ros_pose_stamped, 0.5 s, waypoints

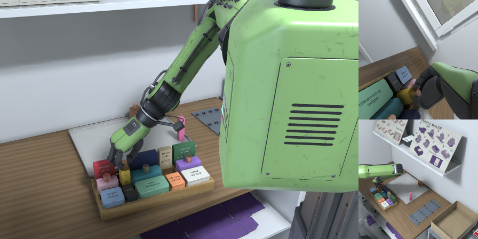R 354 -334 112, 22 -22 -95, 74 67 1, 11, tips 15 33 124, 23 60 125, 6 59 125, -10 43 56. Base. Camera 185 410 662, 2 -88 -48, -100 -4 2
pose: {position: {x: 0.3536, y: -0.3342, z: 0.1121}, orientation: {x: 0.399, y: 0.903, z: -0.058, w: 0.145}}
gripper: {position: 0.0113}
thumb: {thumb_x: 0.0150, thumb_y: 0.0331, thumb_z: 0.1241}
index: {index_x: 0.0234, index_y: 0.0598, index_z: 0.1251}
middle: {middle_x: 0.0060, middle_y: 0.0588, middle_z: 0.1250}
ring: {ring_x: -0.0102, ring_y: 0.0428, ring_z: 0.0557}
base: {forward: 0.0000, left: 0.0000, turn_left: 0.000}

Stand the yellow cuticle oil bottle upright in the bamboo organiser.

pose: {position: {x: 0.3534, y: -0.3339, z: 0.1018}, orientation: {x: 0.399, y: 0.903, z: -0.058, w: 0.145}}
gripper: {position: 0.0000}
thumb: {thumb_x: 0.0163, thumb_y: 0.0470, thumb_z: 0.1199}
index: {index_x: 0.0223, index_y: 0.0531, index_z: 0.1230}
middle: {middle_x: 0.0062, middle_y: 0.0521, middle_z: 0.1221}
ring: {ring_x: -0.0102, ring_y: 0.0420, ring_z: 0.0562}
base: {forward: -0.0002, left: 0.0000, turn_left: 0.000}
